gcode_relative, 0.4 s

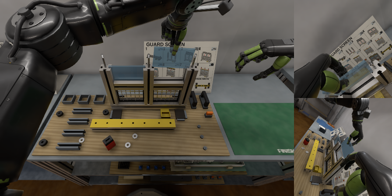R 464 -341 343, 12 32 -94, 33 88 34, 53, tips 15 13 124, 23 81 125, 6 80 125, -10 40 66, -21 39 60. L 571 -105 363, 2 3 -100, -100 7 -1, 3, tips 15 -36 125, 23 -55 126, 7 -54 126, -10 -43 56, -22 -42 51. Base. Head 0 49. Camera 102 -4 626, 66 0 -75, 0 -100 0

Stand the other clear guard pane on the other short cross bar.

T1 G91 G1 X0.0 Y0.0 Z0.0 A0.0 B0.0 C0.0 S53.3
T2 G91 G1 X0.7 Y0.6 Z-6.5 A-0.6 B0.1 C0.0 S0.0
